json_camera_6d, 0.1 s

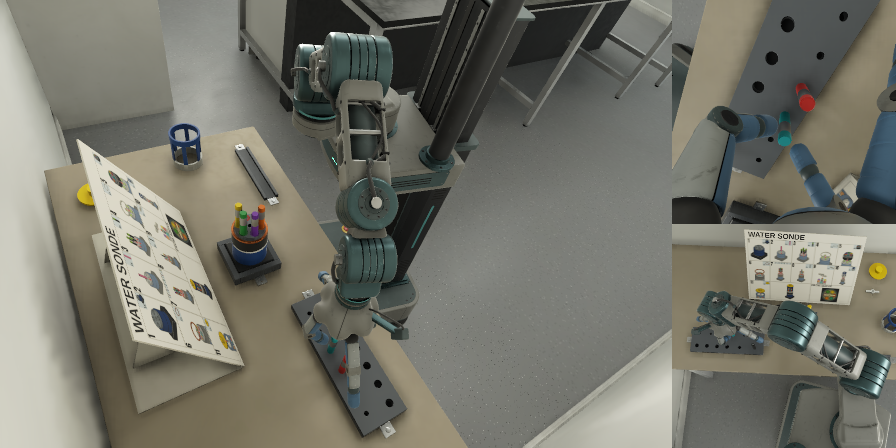R 0 211 797, -17 62 77, -96 8 -27, 26, tips 0 -22 157, 124 0 138, 0 23 157, -124 0 139. Camera 819, 16 -63 -76
{"arm": {"position": [0.000, 0.211, 0.797], "rotation": [0.226, 0.779, -0.584, -0.960, 0.076, -0.270], "gripper": 0.026, "thumb": [0.000, -0.022, 0.157], "index": [0.124, 0.000, 0.138], "middle": [0.000, 0.023, 0.157], "ring": [-0.124, 0.000, 0.139]}}

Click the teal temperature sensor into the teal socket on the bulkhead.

{"arm": {"position": [-0.001, 0.213, 0.800], "rotation": [0.227, 0.776, -0.589, -0.960, 0.075, -0.271], "gripper": 0.026, "thumb": [0.000, -0.022, 0.157], "index": [0.123, 0.000, 0.138], "middle": [0.000, 0.023, 0.157], "ring": [-0.124, 0.000, 0.138]}}
